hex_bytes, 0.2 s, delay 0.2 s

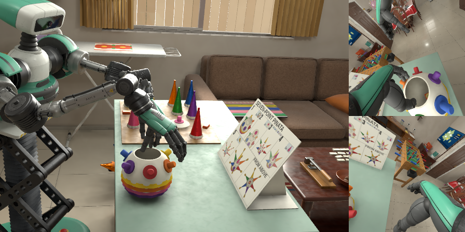R 1 527 1023, 1 100 0, 97 -1 -23, 96, tips 15 -12 123, 21 106 124, 4 106 125, -13 107 122, -28 104 102. L -51 594 1237, 1 100 0, -52 0 85, 56, tips 15 -11 124, 23 -82 126, 7 -82 126, -10 -40 66, -22 -39 60. Base. Camera 801, 3 37 93, 100 -7 0

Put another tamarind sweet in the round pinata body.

8008008008008008000008008008008008008008008008008008008008008008006369357F57F07C07B66F3800800800800800800800800800800800800800800800800800800
